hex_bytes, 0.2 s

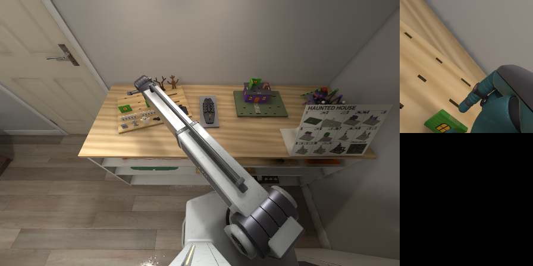R -331 705 719, 0 100 0, -30 0 95, 7, tips 21 27 122, 21 68 123, 5 29 74, -8 26 70, -17 29 63. Base. Head 0 57. Camera 799, 0 84 54, 100 0 0

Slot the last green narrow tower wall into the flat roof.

7F680C8A8800800800EC9800800800800800800800800800800800800800800800800800800800800
